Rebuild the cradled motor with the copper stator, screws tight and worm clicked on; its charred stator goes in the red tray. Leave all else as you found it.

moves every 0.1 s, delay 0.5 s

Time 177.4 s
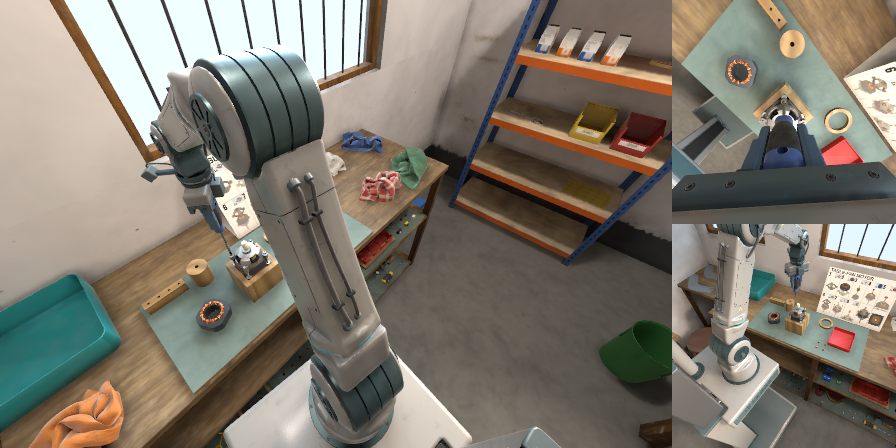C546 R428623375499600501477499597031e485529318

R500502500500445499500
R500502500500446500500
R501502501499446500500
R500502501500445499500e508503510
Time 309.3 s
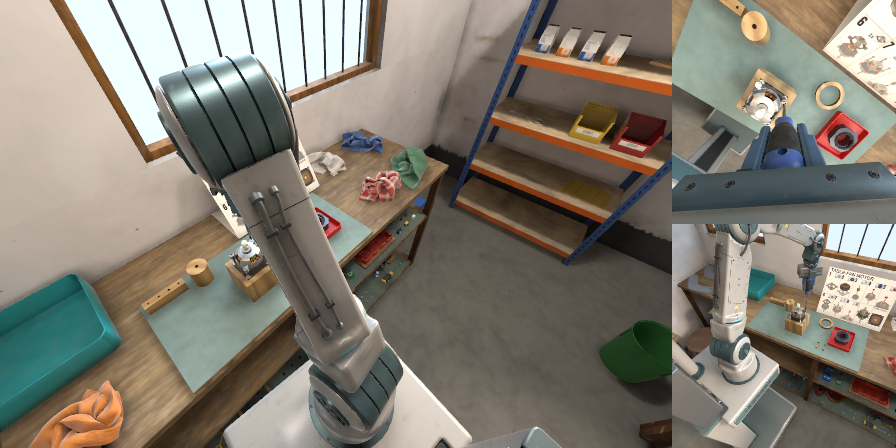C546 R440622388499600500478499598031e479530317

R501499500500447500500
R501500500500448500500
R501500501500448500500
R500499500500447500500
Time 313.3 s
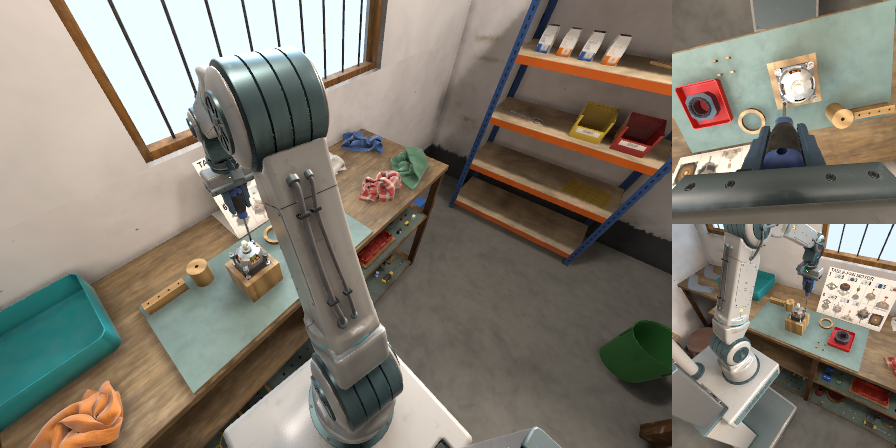C546 R440624388500600500408500461031e485530322

R500502501500554499500
R500502501500554500500
R500502500500555499500
R500502500500555499500
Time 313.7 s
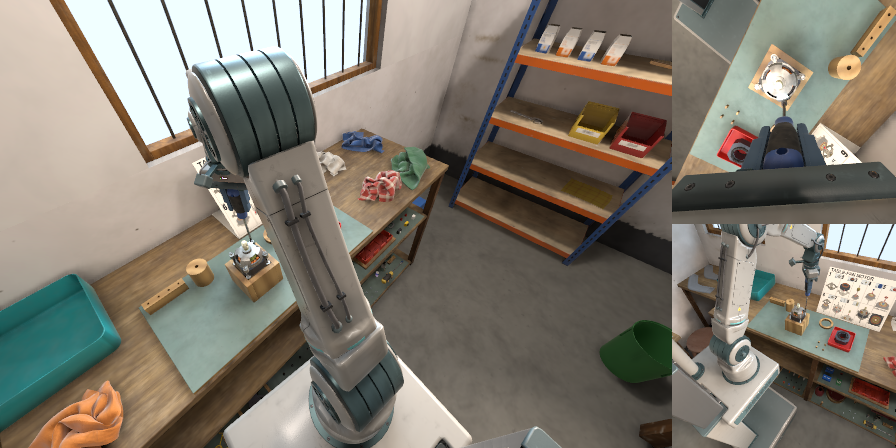C546 R440624387499600500404499530031e482530319

R500502500500554499500
R500502500500550500500
R500498500500532500500
R500494500500509499500
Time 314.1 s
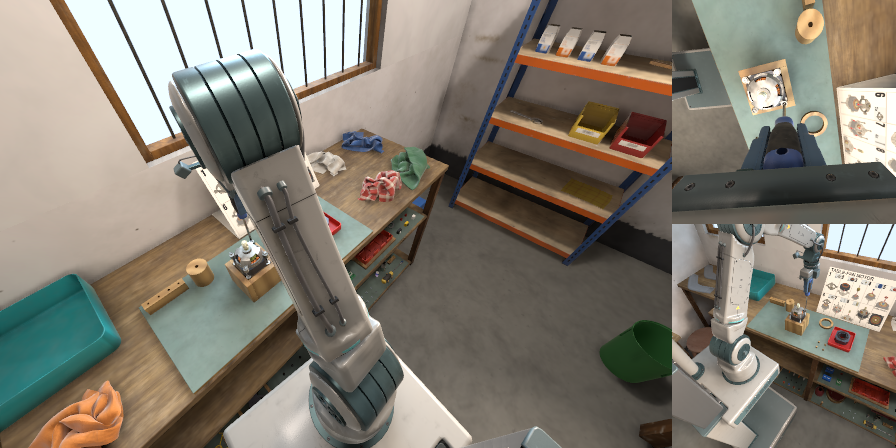C546 R439624388499600500455499589031e479530318

R501494500500480500500
R501497500499458500500
R502499501499449500500
R501500500500448500500
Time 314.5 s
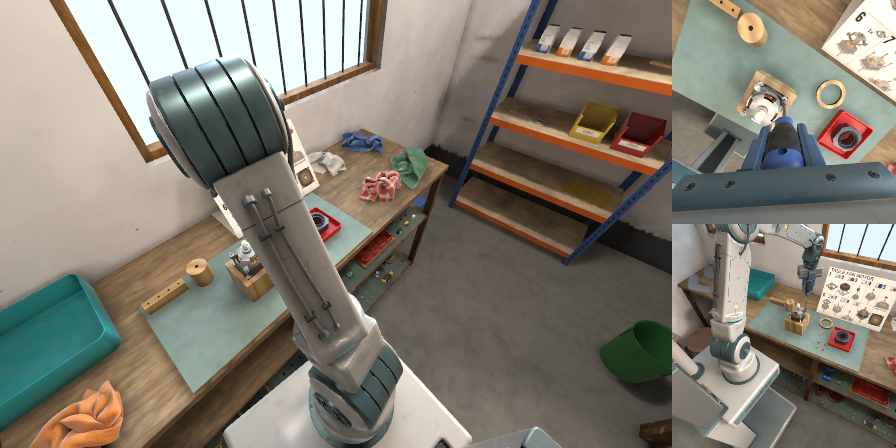C546 R439624388498600501520499598031e477530315

R500500500500447500500
R501499500500447500500
R501500500500447500500
R501500500500447501500
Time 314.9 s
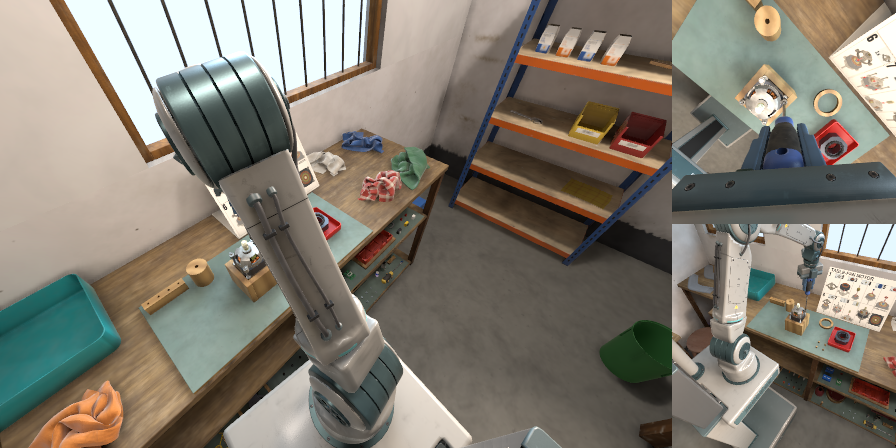C546 R440622388499600500470500595031e479530317

R501500500500447500500
R501500500500448500500
R500500500500448500500
R500499501500447500500
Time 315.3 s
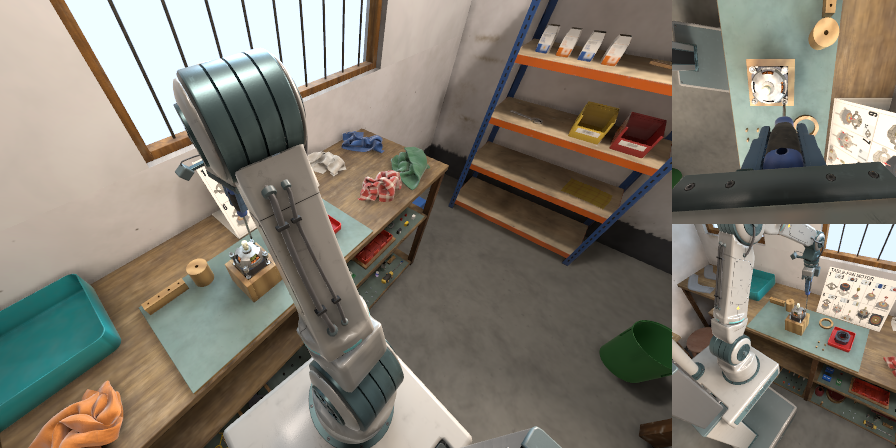C546 R440622388500600500411500545031e482530318

R500499501500447500500
R500500501500447500500
R500500501500447500500
R500500501500447500500
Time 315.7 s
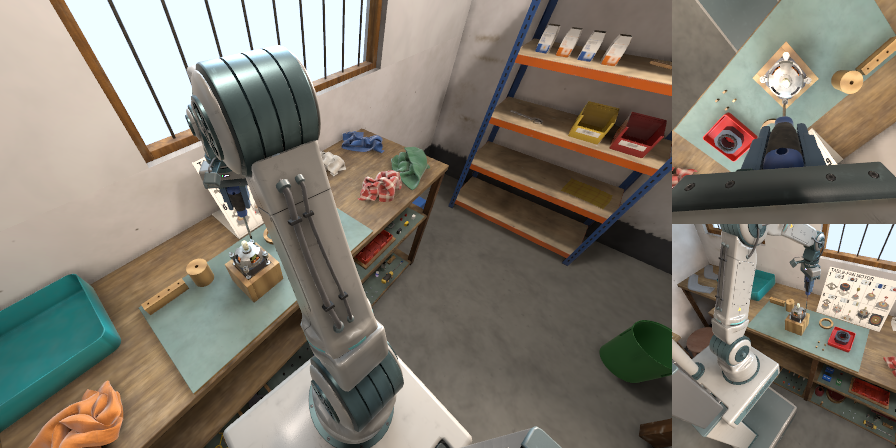C546 R440622388500600501409500458031e485529320

R500500500500447500500
R500500500500447500500
R500499500500447500500
R500499501500448500500
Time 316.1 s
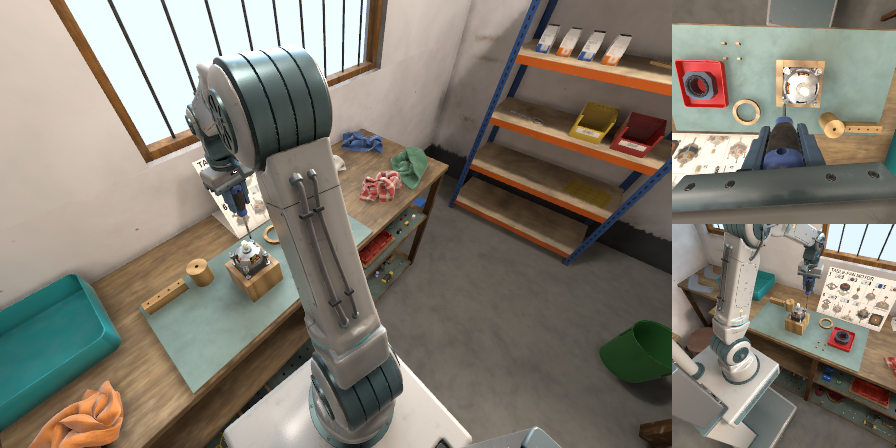C546 R440622388500600501458501409031e488530322

R499500500500448500500
R499500500500447500500
R499499500500447501500
R500500500500451501500
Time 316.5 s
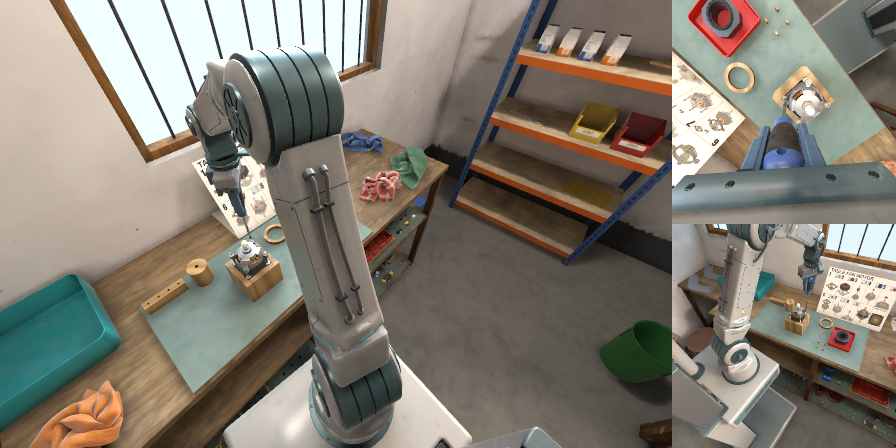C546 R440622388500600501545501411031e490530324

R500504500500469500500
R500507500500489500500
R500505499
R500502500
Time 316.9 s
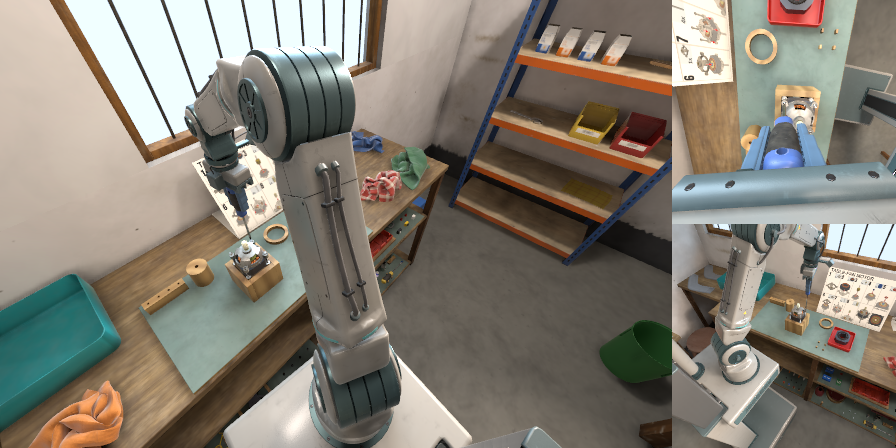C546 R440622388500600501592501460031e493530327

R500502500500500500500
hold
R500502500500504500500
R500502500500523500500
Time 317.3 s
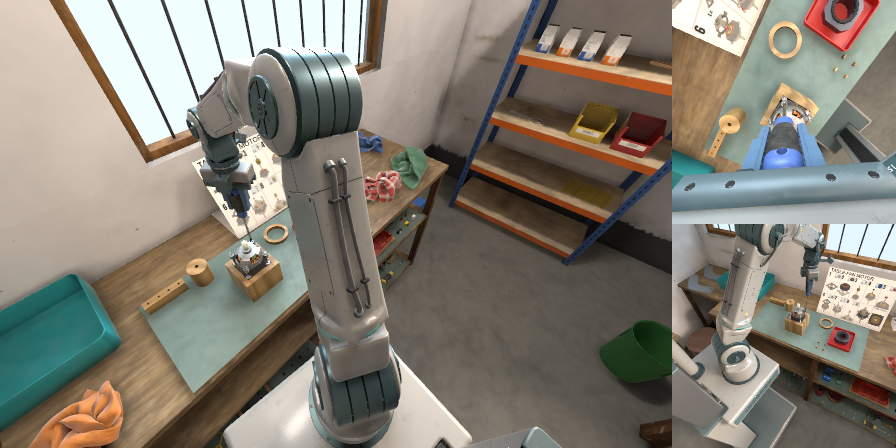C546 R440624388499600502599501487031e494531328

R500502500500543500500
R500502500500552500500
R500502500500554500500
R500502500500554500500
R500502500500554500500
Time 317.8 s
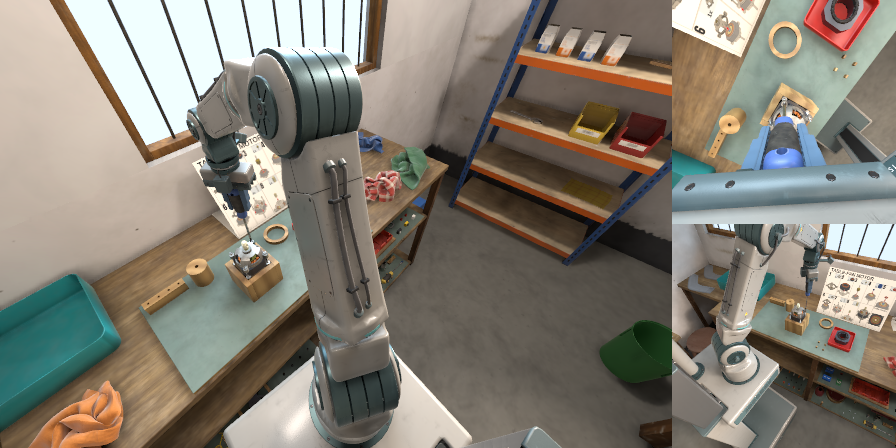C546 R440624388499600502598501481031e494530328

R500502500500554500500
R500502500500554500500
R500502500501554500500
R500502500501555500500
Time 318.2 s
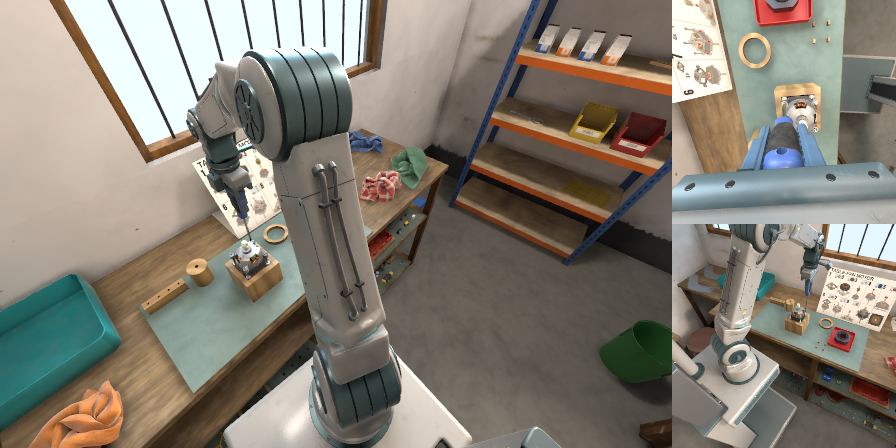C546 R440624388500600501558501418031e490530325

R500502500501555500500
R500502500500554500500
R500502500500554500500
R500502500500554500500
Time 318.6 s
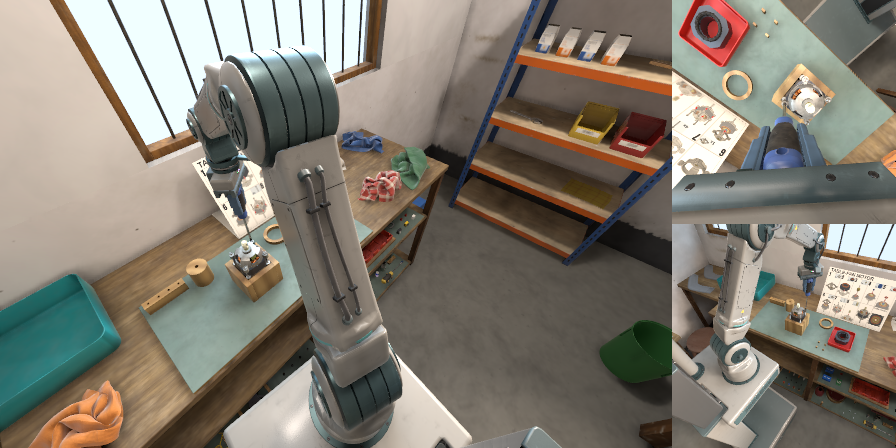C546 R440624388500600501472501404031e487530323

R500502500501554499500
R499502500500555499500
R500502500500555499500
R500502500500554499500
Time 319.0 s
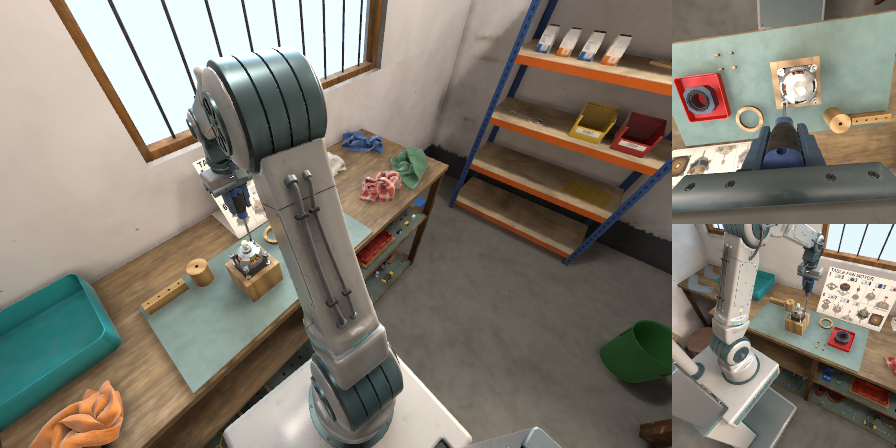C546 R440624388500600500417500445031e485530321

R500502500500554499500
R500502500500554499500
R500502500500554499500
R500502500500555499500
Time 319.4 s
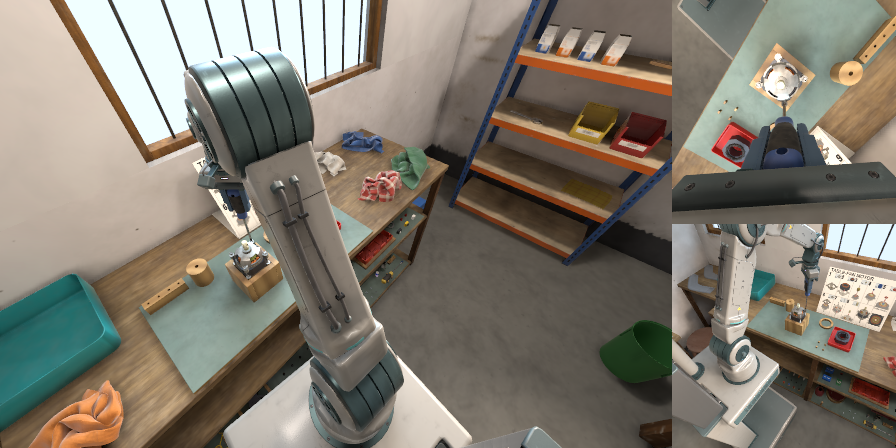C546 R440624387499600500405500532031e482530319

R500502500500555499500
R500502500500550500500e494501498
R500498500499532500500
R500494500499509500500
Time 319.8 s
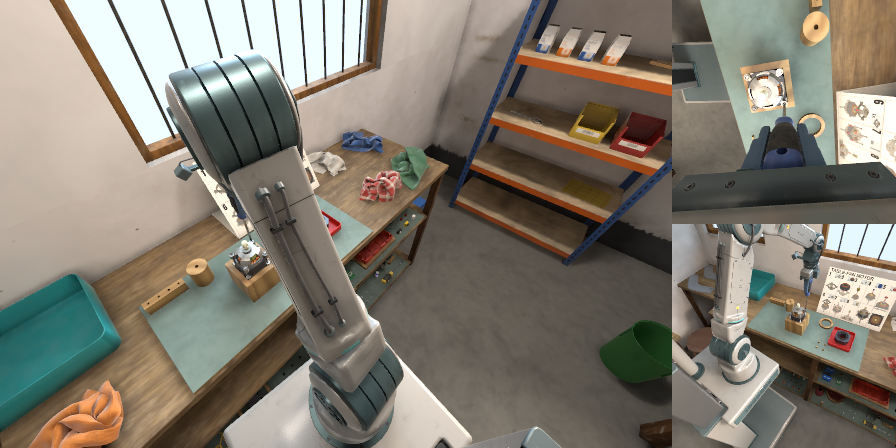C546 R439624387499600500457499590031e478530317

R501494500500480499500
R502497500500458500500
R501499500500449500500
R501500500500448500500
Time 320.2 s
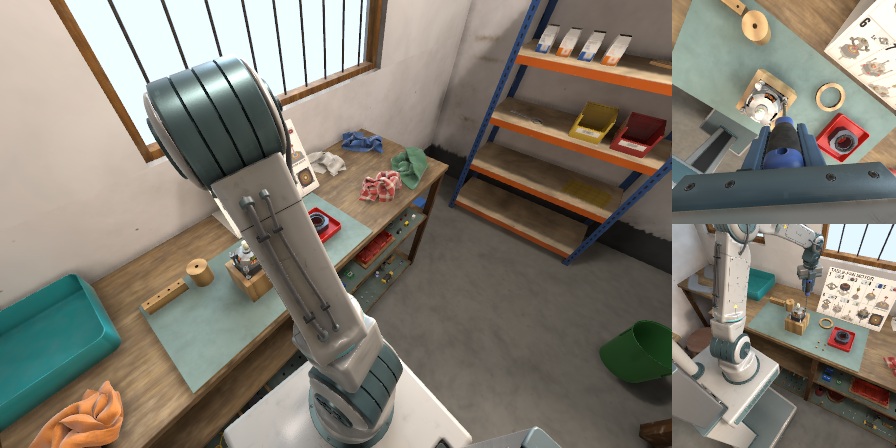C546 R439624388498600501522500598031e476530315

R501500499500448500500
R501500500499447500500
R501499501499447500500
R501500500500447500500
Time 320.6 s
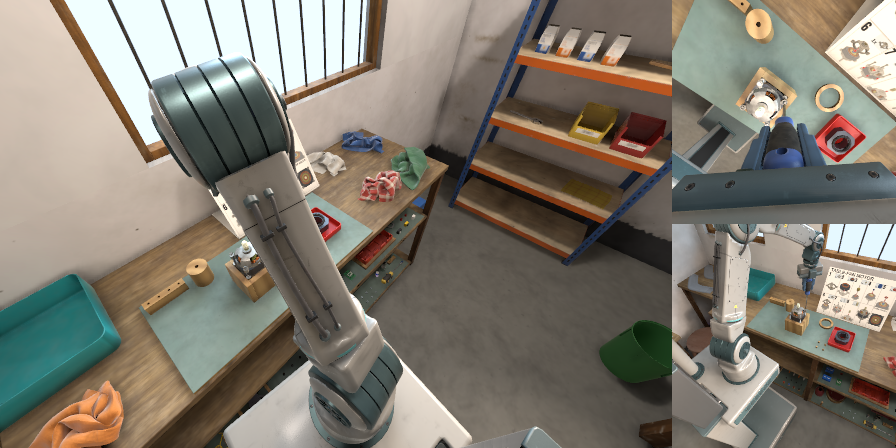C546 R440622388499600500482500598031e479530316

R501500500500447500500
R501500500500447500500
R500500501500447500500
R500499501500447500500
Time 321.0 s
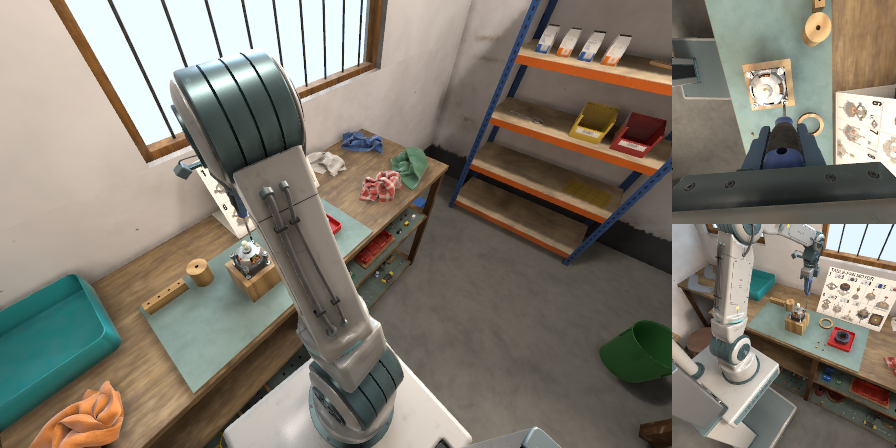C546 R440622388500600500417500555031e482530319

R501499501500448500500
R501500501500448500500
R500500501500447500500
R499500500500447500500
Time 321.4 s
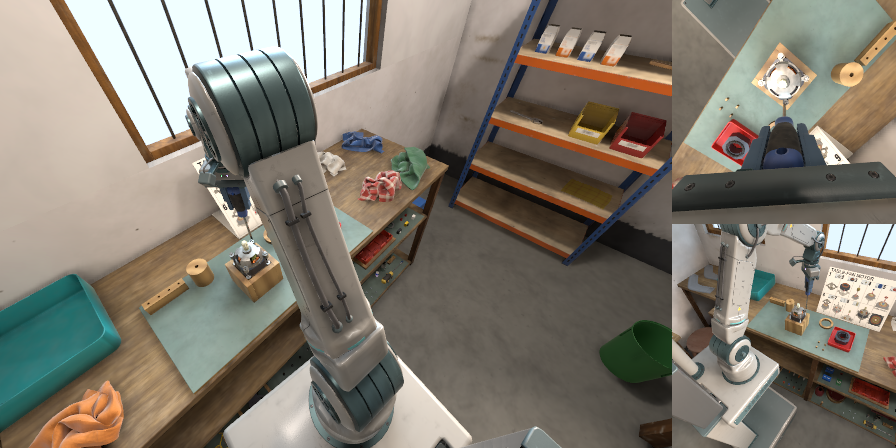C546 R440623388500600500405501469031e485530320

R500500500500447500500
R500500501500447500500
R499499501500447500500
R499499501500447500500
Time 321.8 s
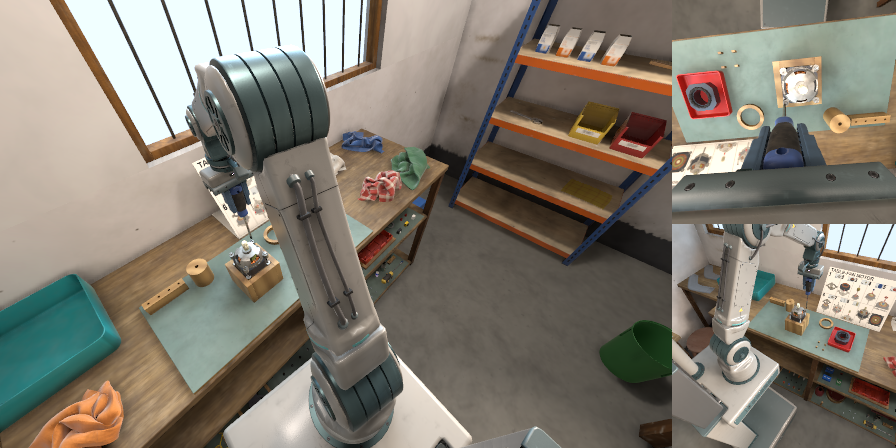C546 R440622388501600501447501415031e487530322

R500500500500447500500
R500500500500447500500
R499499500500447500500
R499500500500451500500
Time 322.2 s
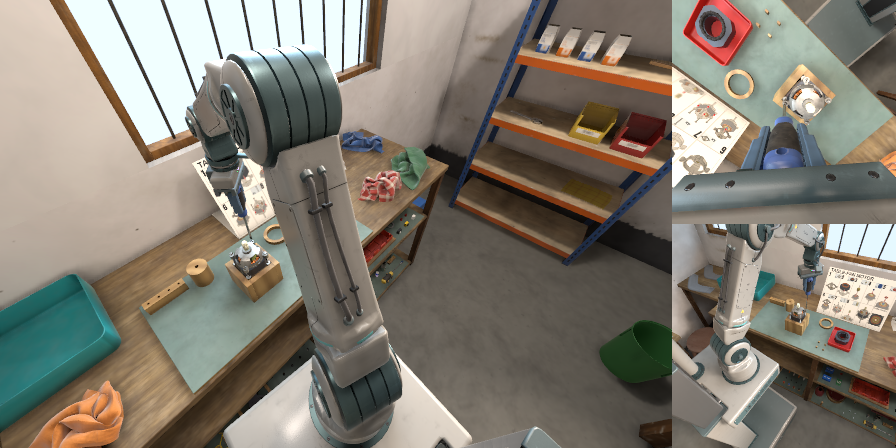C546 R440622389500600502524502403031e490530324

R500504500500470501500
R500507500500489501500
R499505499
hold
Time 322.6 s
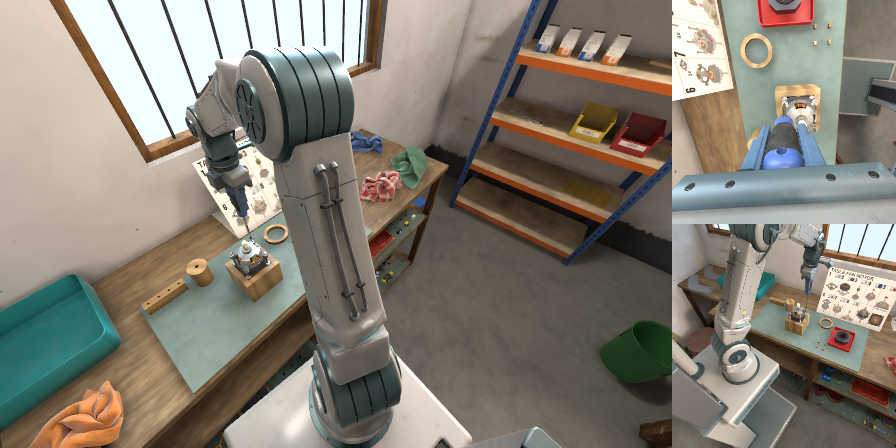C546 R440622389500600502586501450031e493530327

R500502500500501500500
hold
R500502500500504500500
R500502500500522500500
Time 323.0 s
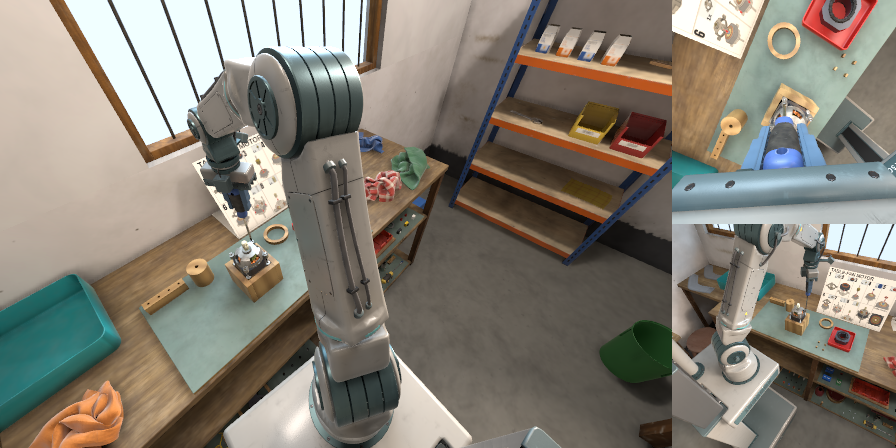C546 R440624389499600502599501485031e494531328

R500502500500543500500
R500502500500552500500
R500502500500554500500
R500502500500554500500
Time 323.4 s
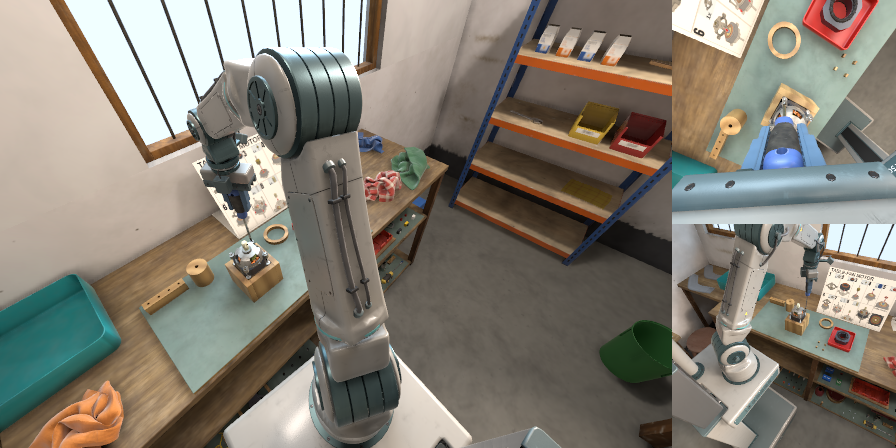C546 R440624388499600502599501484031e494531328

R500503500500554500500
R500503500500554500500
R500503500500554500500
R500503500500554500500
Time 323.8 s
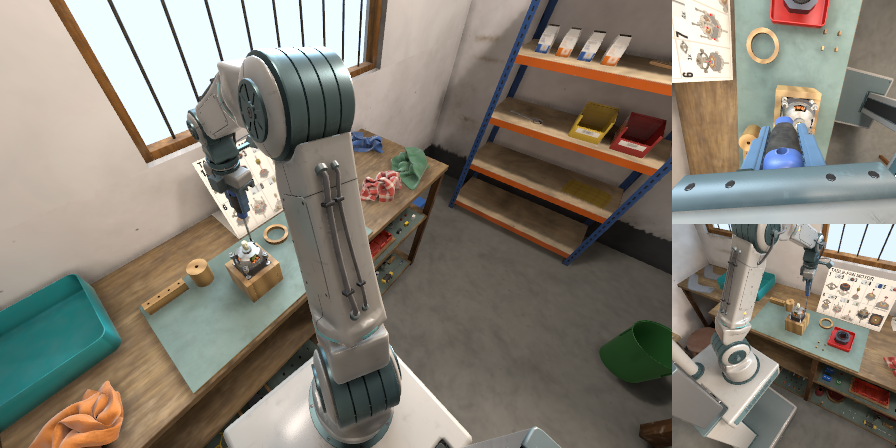C546 R440624388500600502572501430031e491530326

R500503500501555500500
R500503500501555500500
R500503500501554500500
R500503500500554500500
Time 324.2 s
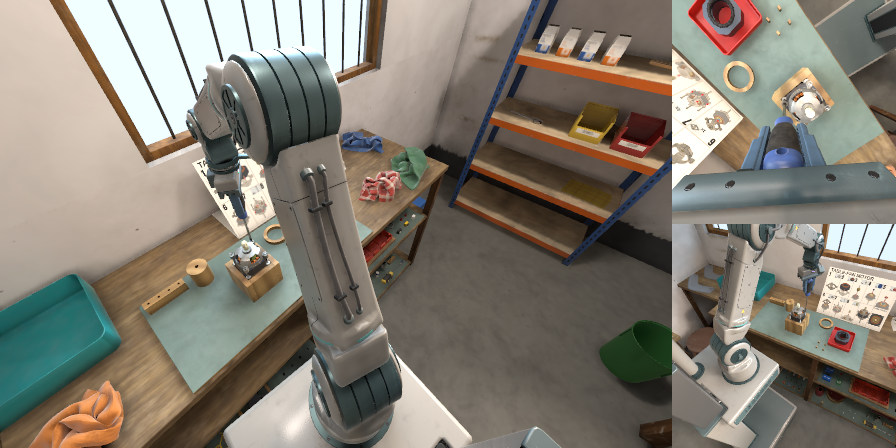C546 R440624388501600501500501400031e488530324

R500503500500555500500
R500503500500555500500
R500503500500555499500
R499503500500555499500
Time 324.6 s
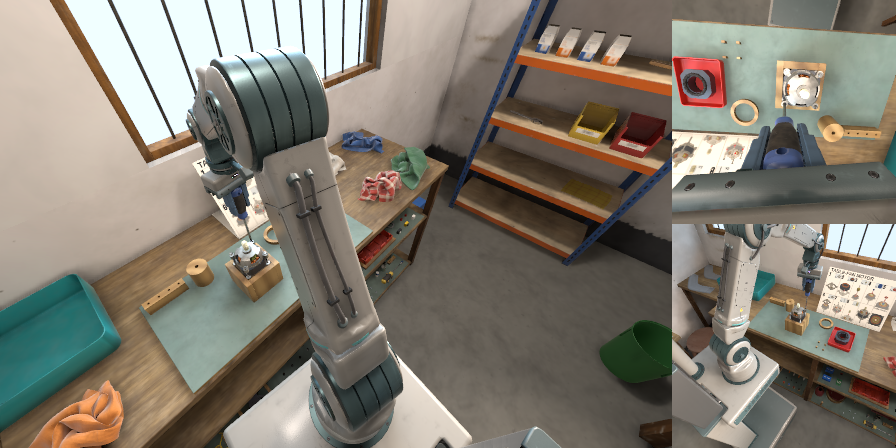C546 R440624388500600500428500430031e485530322

R499503500500555499500
R500504500500555499500
R500504500500555500500
R500504500500556500500
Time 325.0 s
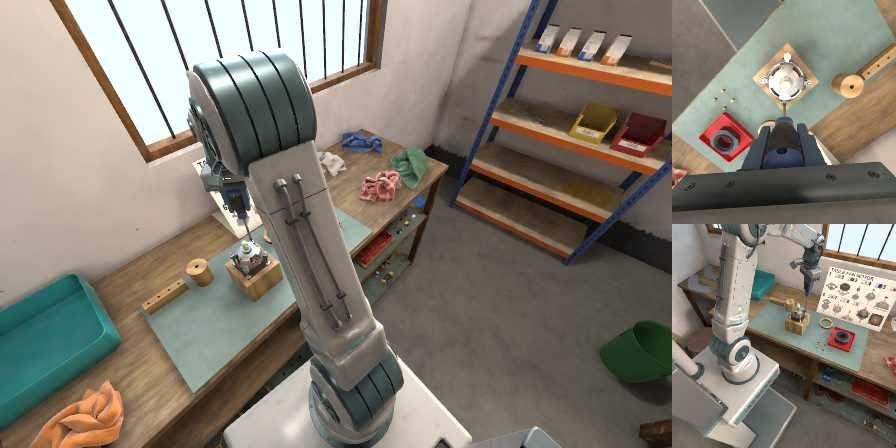C546 R440624388499600500401499512031e482530320

R500504500500553499500
R500504500500534499500
hold
R501504500499505500500
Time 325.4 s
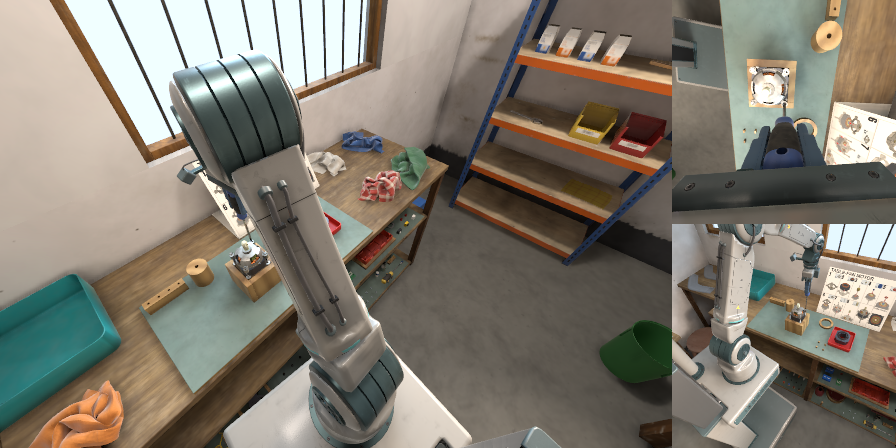C546 R439624388499600500439499579031e479530318

hold
R500504500
hold
R500504500499502500500
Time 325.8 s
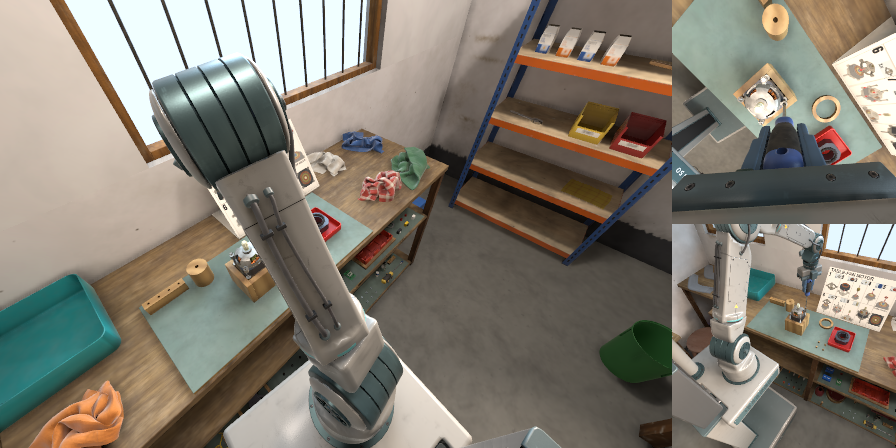C546 R439624388499600501481499598031e477530316

R501504500499499500500
R501502500500495500500
R501500499500490500500
R501494500500482499500
R501487500500473499500
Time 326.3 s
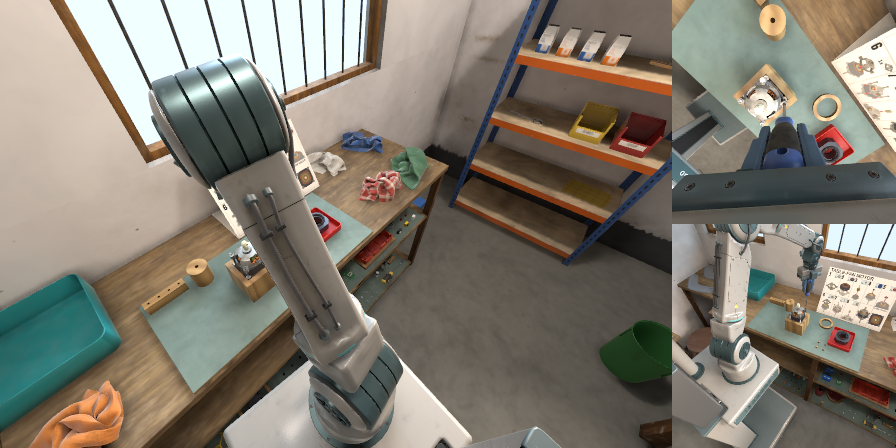C546 R439624388499600500481499598031e477530316

R501485500500462500500
R501487499499452500500
R501489500499447500500
R502490499500447500500
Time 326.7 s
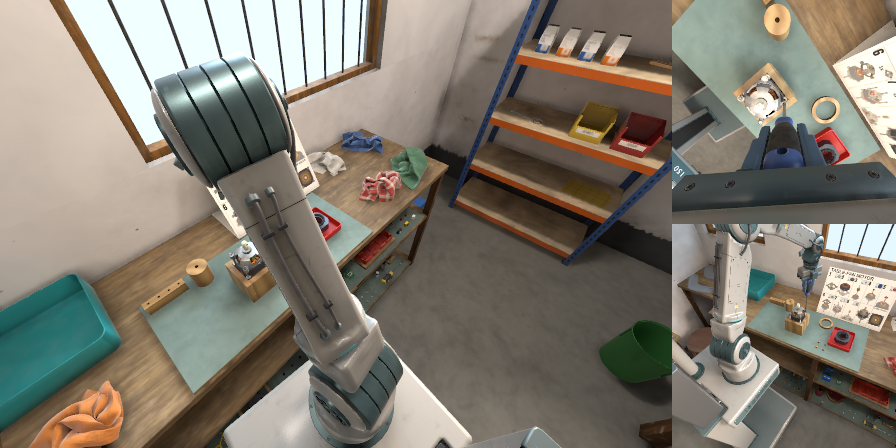C546 R439624387498600500470499595031e478530316

R504492497500447500500
R505494496500446500500
R507497495500446500500
R508499493500447500500
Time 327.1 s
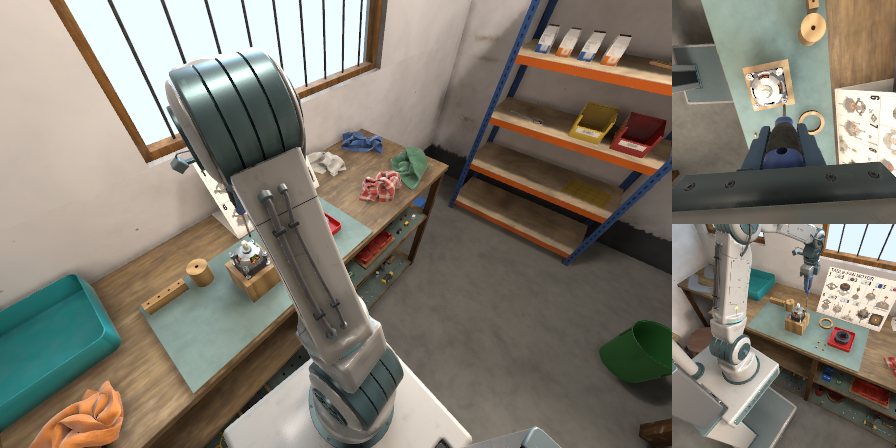C546 R440618387499600499420500560031e482529317

R509499492500447500500
R508500493500446500500
R508500494500446500500
R508500493500447500500
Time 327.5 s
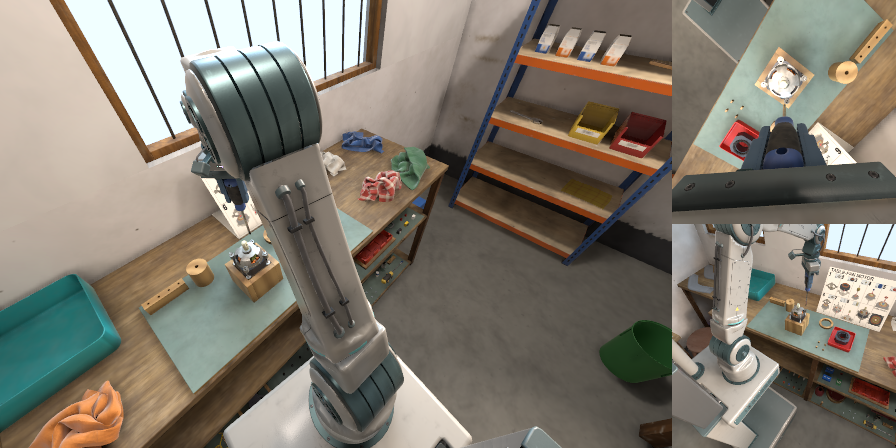C546 R442615386500600500404500474031e487527316

R509499493500447500500
R509499493500446500500
R508500493500446500500
R507500493500446500500
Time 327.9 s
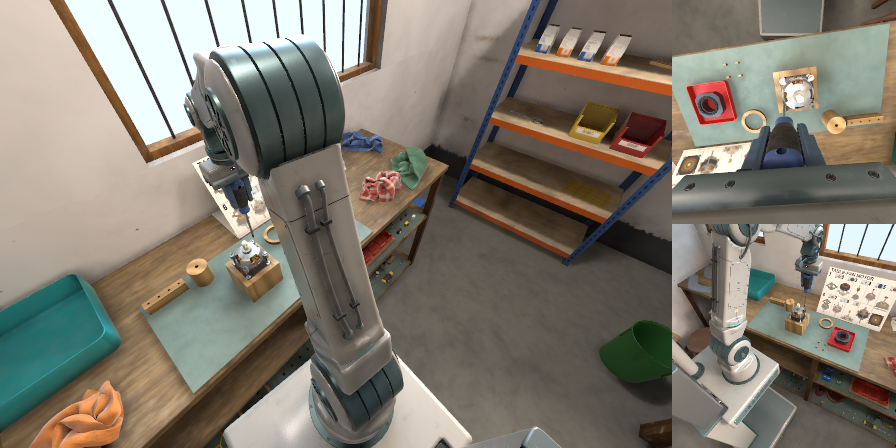C546 R445615383501600501444501417031e491526314

R507501493500446500500
R507502494500447500500
R504505496500447500500
R501507497500446500500
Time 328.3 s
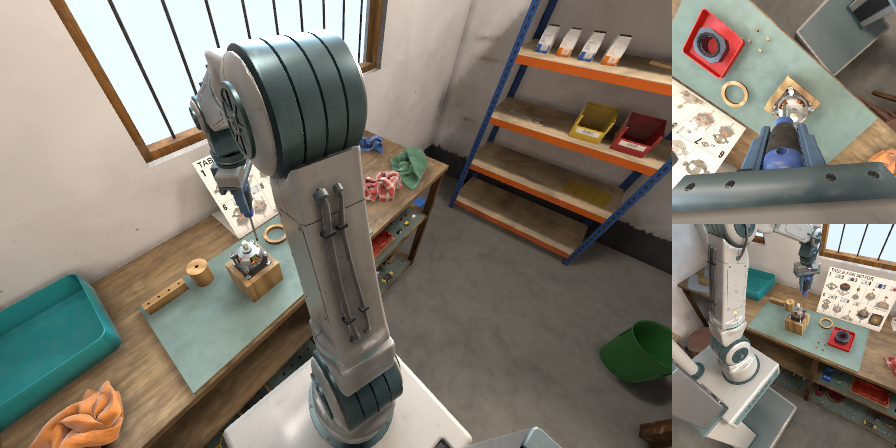C546 R449615380500600501521501402031e495524311

R500509499500448500500
R500510499500453500500
R500508500500465500500
R500504500500478500500
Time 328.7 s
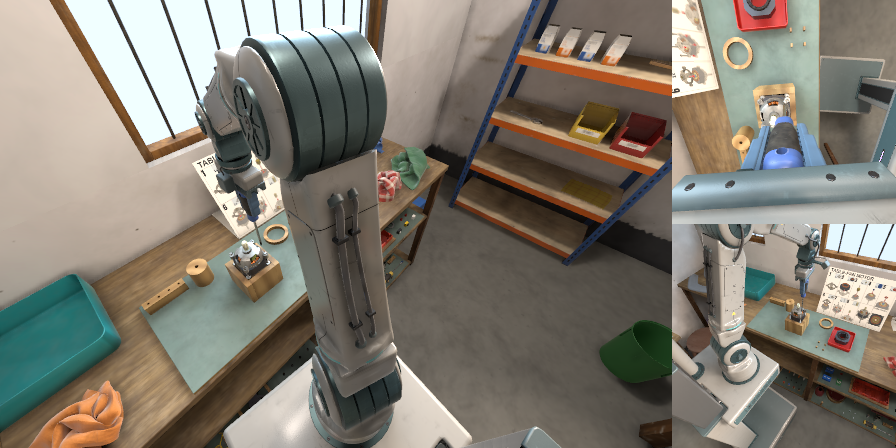C546 R452616377500600502585501448031e498523310

R500501500500489500500
R500500500
hold
R500500500500500500500
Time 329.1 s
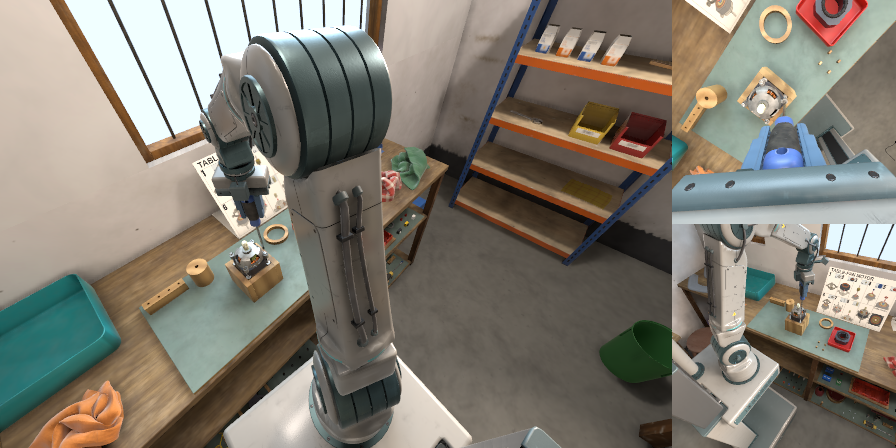C546 R452620376499600502598500518031e498524311

hold
R500503500
R500506500
R500507500
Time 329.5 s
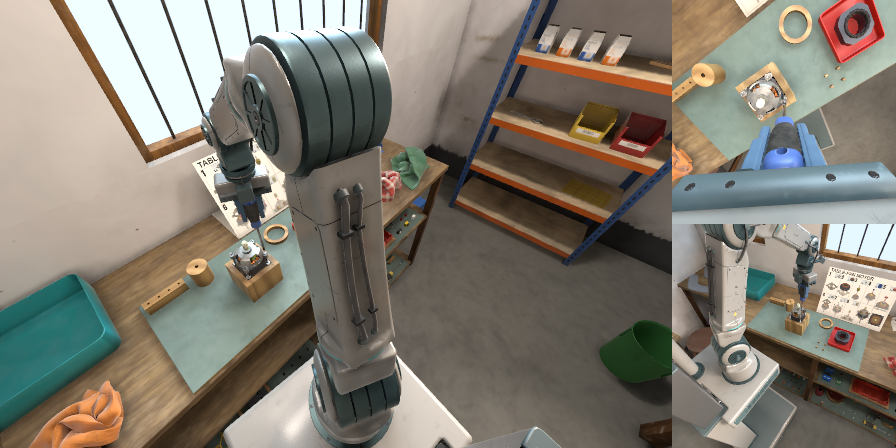C546 R452621377499600502594500533031e498524312

R501506500500503500500
R501503500500523500500
R501502500500544500500
R501502500500553500500
R501502501500555500500
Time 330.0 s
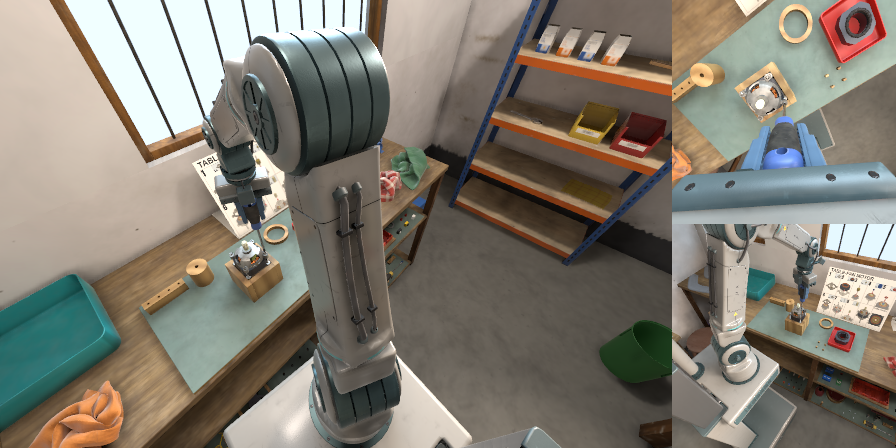C546 R452623377499600502595500533031e498524313

R501502501500556500500
R501502500500556500500
R501502500500555500500
R501502500500551500500
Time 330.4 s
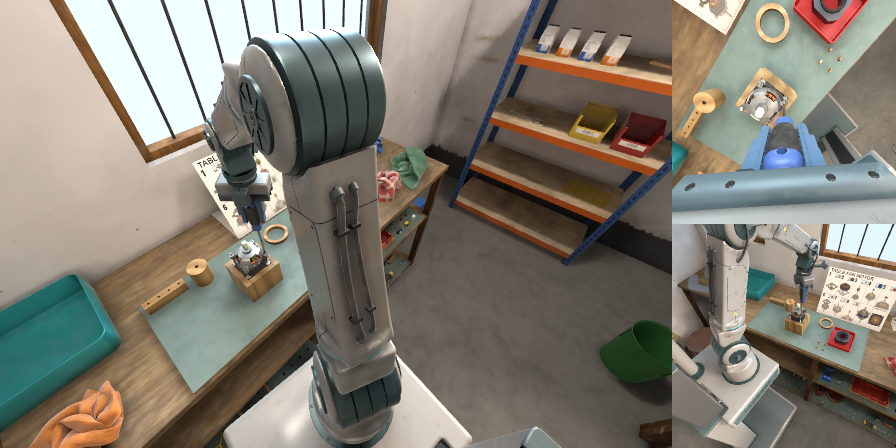C546 R452623377499600502598501480031e497524312

R500502500500533499500
hold
hold
hold
